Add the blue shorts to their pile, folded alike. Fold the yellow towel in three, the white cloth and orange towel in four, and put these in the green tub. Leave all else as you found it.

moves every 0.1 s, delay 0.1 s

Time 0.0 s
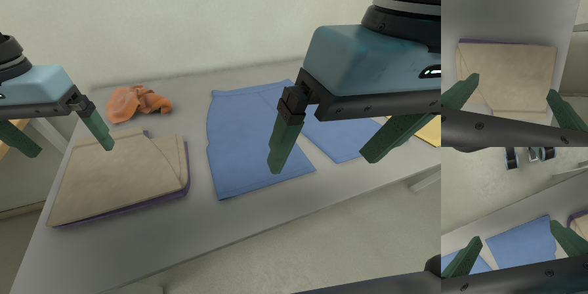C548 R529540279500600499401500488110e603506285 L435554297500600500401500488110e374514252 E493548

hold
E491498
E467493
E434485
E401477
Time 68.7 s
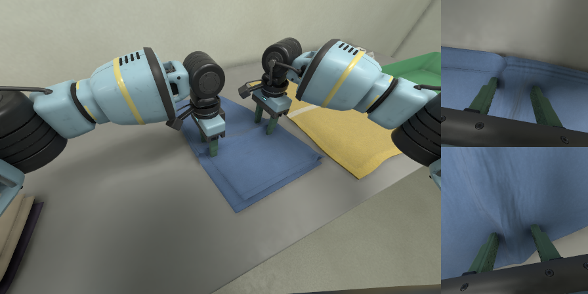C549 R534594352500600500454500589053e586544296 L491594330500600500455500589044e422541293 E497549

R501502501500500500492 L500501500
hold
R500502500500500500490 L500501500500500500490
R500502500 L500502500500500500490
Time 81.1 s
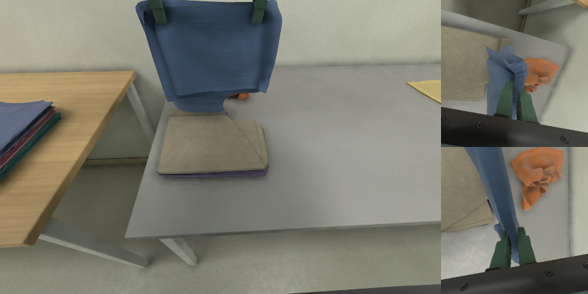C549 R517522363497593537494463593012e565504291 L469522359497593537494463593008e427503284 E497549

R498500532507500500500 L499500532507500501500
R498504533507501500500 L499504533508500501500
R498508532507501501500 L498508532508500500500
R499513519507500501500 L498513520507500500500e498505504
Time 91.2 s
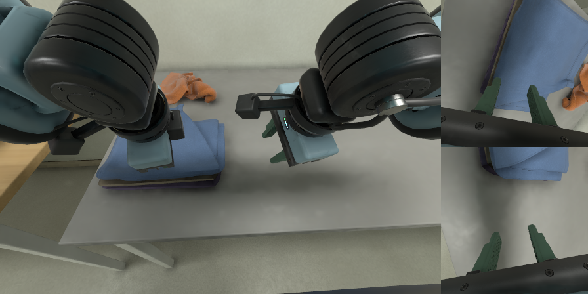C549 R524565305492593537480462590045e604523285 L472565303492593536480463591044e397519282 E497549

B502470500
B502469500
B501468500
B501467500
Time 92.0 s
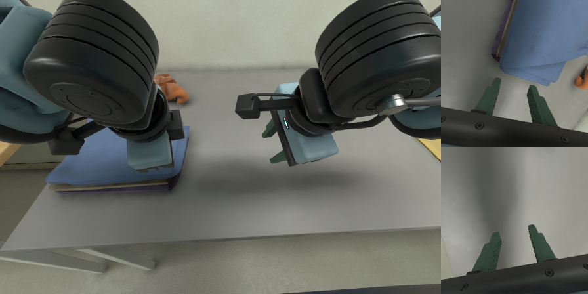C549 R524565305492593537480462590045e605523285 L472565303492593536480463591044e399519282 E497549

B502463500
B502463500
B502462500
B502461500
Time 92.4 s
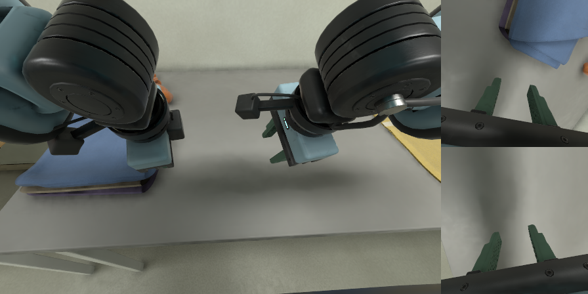C549 R524565305492593537480462590045e606523285 L472565303492593536480463591044e399519282 E497549

B502461499
B501460499
B501460500
B502460500
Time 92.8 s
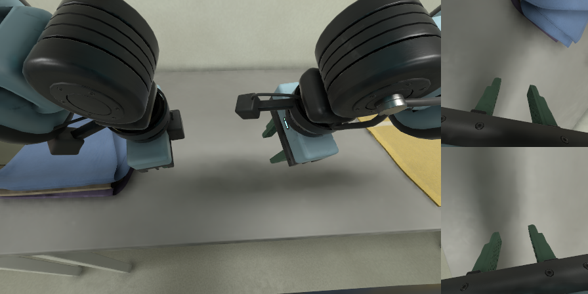C549 R524565305492593537480462590045e605523285 L472565303492593536480463591044e399519282 E497549

B502459500
B502459500
B502459500
B502458500
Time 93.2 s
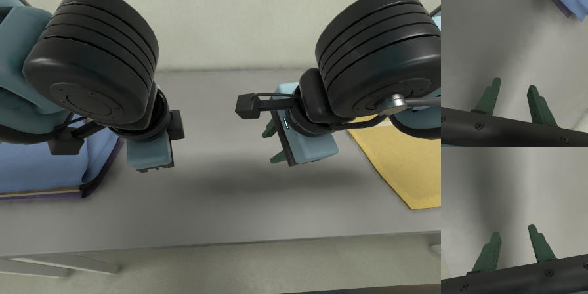C549 R524565305492593537480462590045e603523285 L472565303492593536480463591044e396520282 E497549

B502458500
B502458500
B502458500
B502458500
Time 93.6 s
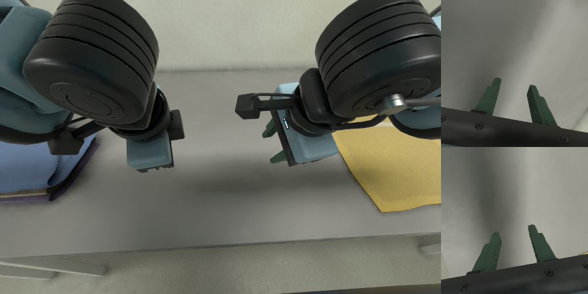C549 R524565305492593537480462590045e606523285 L472565303492593536480463591044e399519282 E497549

B501459500
B501458499
B502459499
B502459500
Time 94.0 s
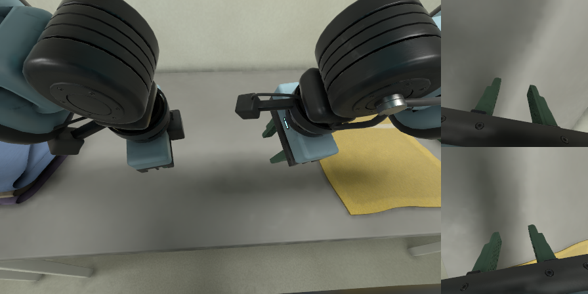C549 R524565305492593537480462590045e605523285 L472565303492593536480463591044e399520282 E497549

B502459500
B502459500
B502459500
B502459500
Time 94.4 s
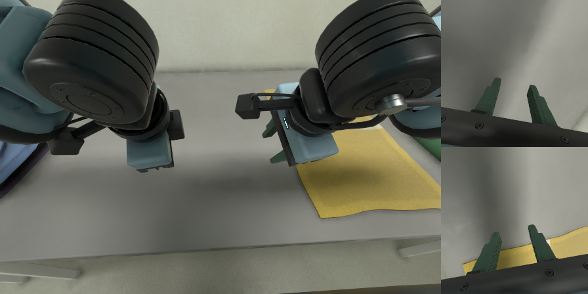C549 R524565305492593537480462590045e603523285 L472565303492593536480463591044e397519282 E497549

B502460500
B502461500
B501461500
B501461500
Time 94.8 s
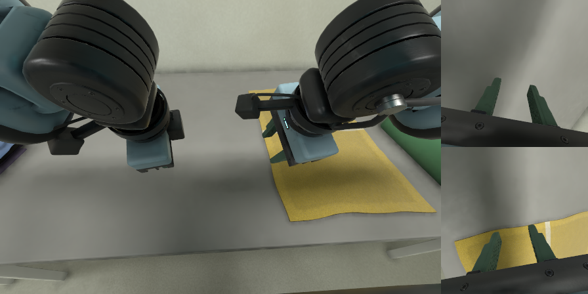C549 R524565305492593537480462590045e606523285 L472565303492593536480463591044e399519282 E497549

B502462500
B502464500
B502464500
B501464500
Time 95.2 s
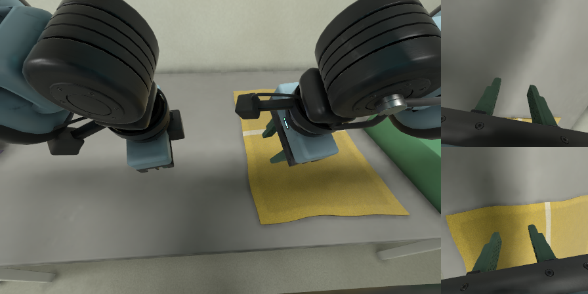C549 R524565305492593537480462590045e606523285 L472565303492593536480463591044e399519282 E497549

B501465499
B501466499
B502467500
B502468500
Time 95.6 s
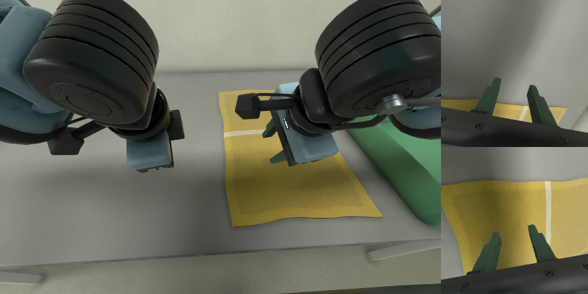C549 R524565305492593537480462590045e605523285 L472565303492593536480463591044e399520282 E497549

B502469500
B501470500
B501470500
B501471500
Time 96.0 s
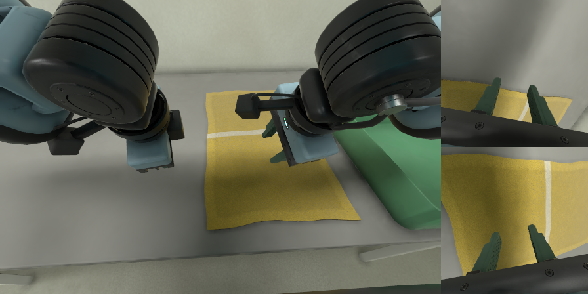C549 R524565305492593537480462590045e606523285 L472565303492593536480463591044e399520282 E497549

B501473500
B501474500
B501475500
B501476500
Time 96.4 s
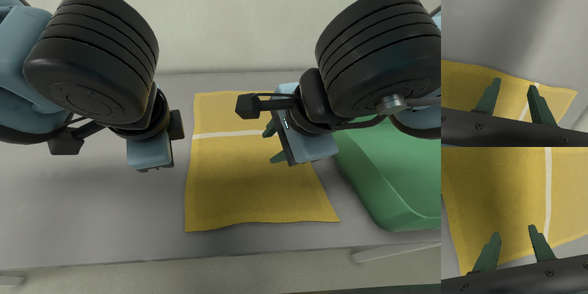C549 R524565305492593537480462590045e605523285 L472565303492593536480463591044e399519282 E497549

B501478500
B501479500
B501480500
B501481500
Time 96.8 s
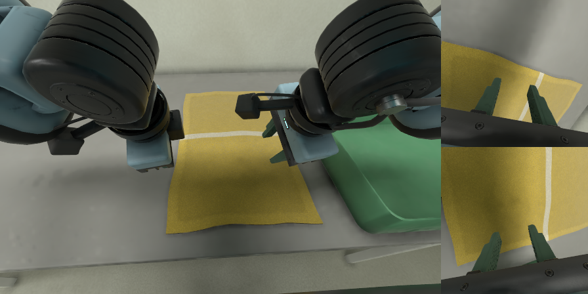C549 R524565305492593537480462590045e605523285 L472565303492593536480463591044e399519282 E497549

B501482500
B501484500
B501485500
B501487500
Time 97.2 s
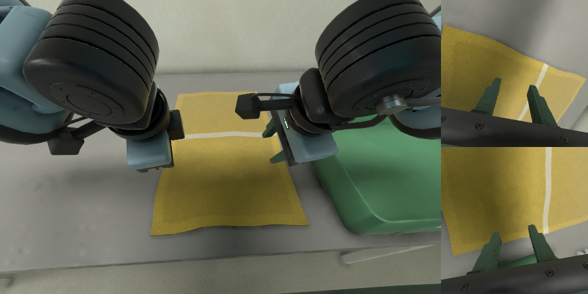C549 R524565305492593537480462590045e605523285 L472565303492593536480463591044e399519282 E497549

B500488500
B500489500
B500490500
B500492499
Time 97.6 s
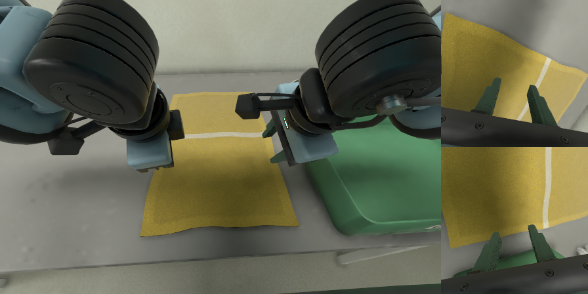C549 R524565305492593537480462590045e605523285 L472565303492593536480463591044e399519282 E497549

B501494499
B501495500
B500496501
hold
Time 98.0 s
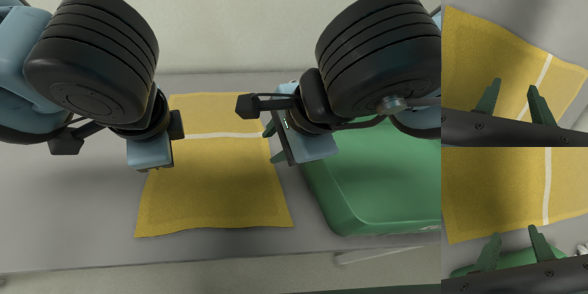C549 R524565305492593537480462590045e605523285 L472565303492593536480463591044e399519282 E497549

hold
hold
hold
hold
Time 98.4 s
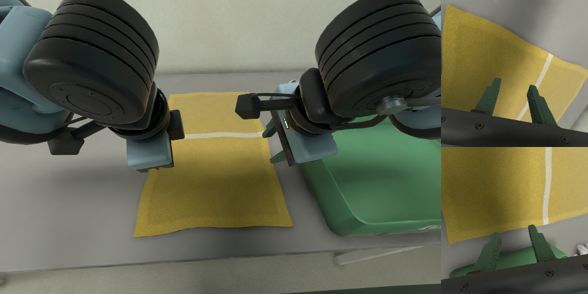C549 R524565305492593537480462590045e605523285 L472565303492593536480463591044e399519282 E497549

hold
hold
R501501509497501500504 L494501508497501499506
R501503518494503499512 L489503517494503499513
R502505528490504498500 L483505526490504499500
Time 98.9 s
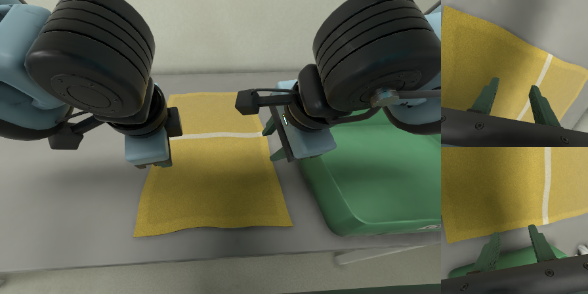C549 R525566310494595531482468593057e605524286 L469566307493595531482468593057e396521281 E497549

R502506534488505498507 L478506532488505498507
R503506537487506499500 L476506535488505498500
R503506537488506499508 L477506535488506498508
R503506537488505498500 L477505535488506498500
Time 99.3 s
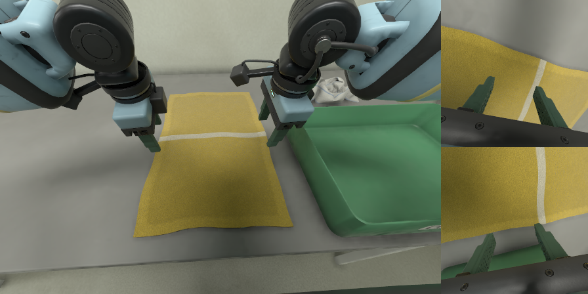C549 R526568324497599515488484598072e599527290 L460568321497599515488485598072e392527280 E497549

R503506535488505498503 L478505534488505498503e505504504
R502504528490504499500 L482504527490504498500
R502503520494503499500 L488503518494503499500
R501502510497502499500 L494502509
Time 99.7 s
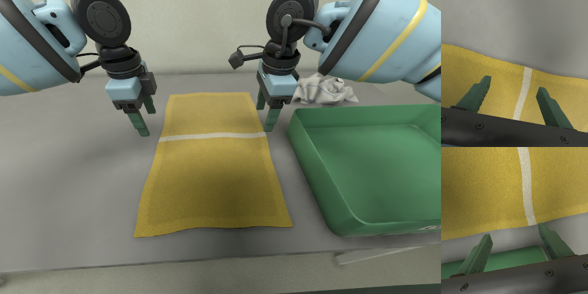C549 R527571337500600500494500600075e590528294 L452571333500600500494500600075e394529282 E497549

L498500503500501500500
L500500500500500500500
R500500500
L500500500 E498499
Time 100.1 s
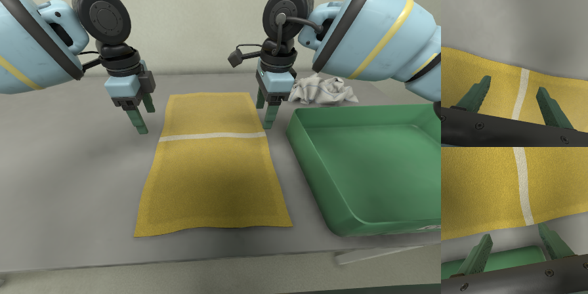C549 R527571337500600500495500600075e589528294 L452571333500600500495500600075e395529282 E497549

E482497
E454494
E427491
E417490
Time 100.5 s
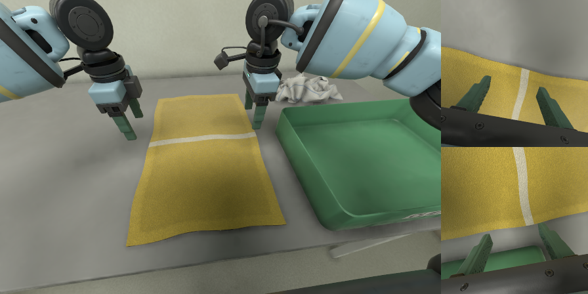C547 R505571340500600500475500597075e575529310 L433571322500600500475500597075e386530260 E486547

E429491
hold
hold
hold
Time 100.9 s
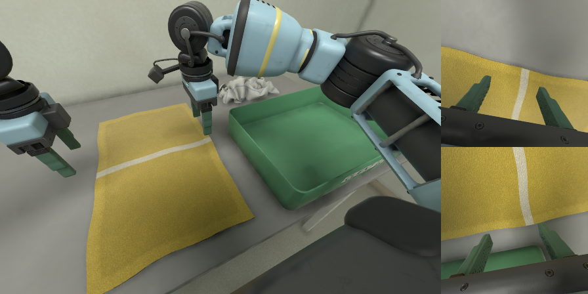C546 R484572340500600500457500590075e558529323 L416572307500600500457500590075e382530238 E475546

hold
hold
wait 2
R496502509500500500497 L496501509500500500497
R492504519500500500493 L492504520
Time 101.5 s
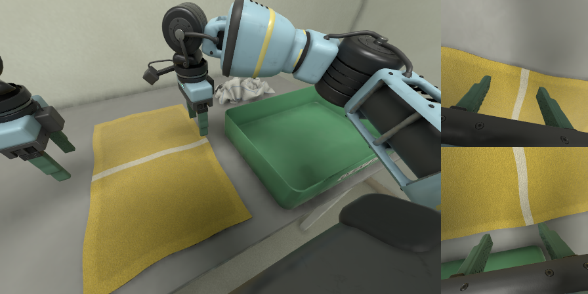C546 R483572341500600500457500590072e556530324 L415572308500600500456500590072e383531238 E474546

R489509528 L488509529500500500497
R488512533500500500496 L487513533500500500492
R488516533 L487516533
R489518530501500500496 L489518530500500500496
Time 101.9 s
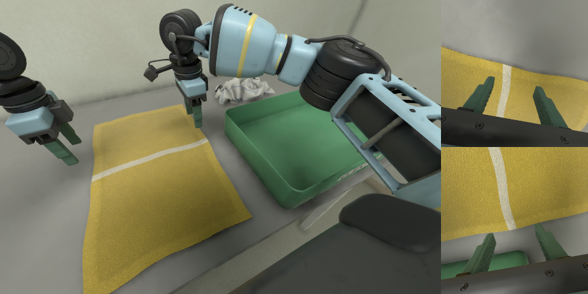C546 R478577354500600499457501590064e547532323 L410577321500600499456501590064e390533247 E474546

R490521527 L490521527
R491523525 L491523524
R493528522 L493527520
R495530517 L495530516
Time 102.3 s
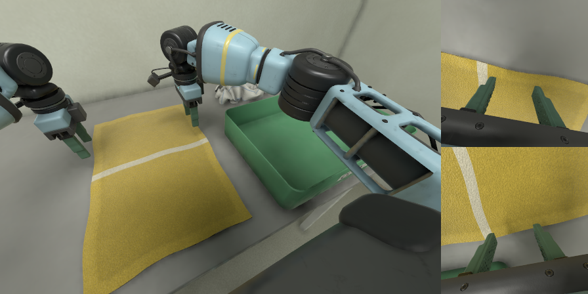C546 R474589365500600500457500590060e537537321 L406589332500600499456501590060e399538254 E474546

R497526510 L497526509
R499518504 L499519503
R500510500 L500510500
hold
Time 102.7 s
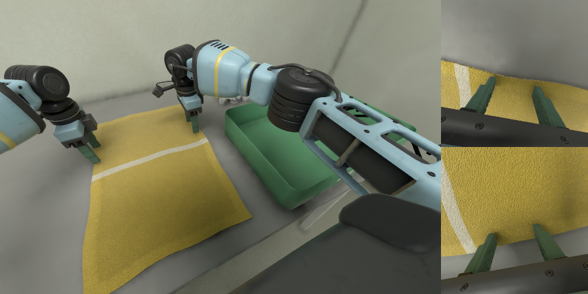C546 R473595367500600500456500590060e535541320 L406596333500600499456501590060e401542256 E474546

hold
hold
R500502500 L500502500
R500504500 L500504500
R500505500 L500505500
